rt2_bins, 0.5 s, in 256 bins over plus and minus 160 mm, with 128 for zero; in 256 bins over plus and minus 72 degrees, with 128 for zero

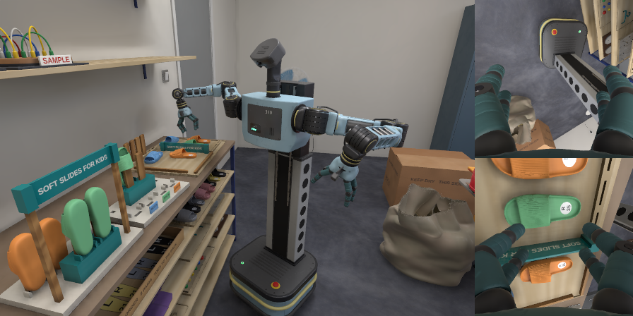R 86 -607 131, -13 23 -96, -53 81 27, 67, tips 19 -42 131, 19 42 131, -19 42 131, -19 -42 131. L 241 413 138, -13 -37 -92, 6 -93 36, 112, tips 19 66 131, 19 -66 131, -19 -66 131, -19 66 131. Base. Camera 1074 782 594, -66 -66 -37, -70 71 -2

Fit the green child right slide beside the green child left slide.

0 129 121 110 128 128 128 102 128 128 128 128 128 128 128 128 128 128 128 128 128 128 128 128 128 128 0 128 128 128 128 128 128 128 128 128 128 128 128 128 128 128
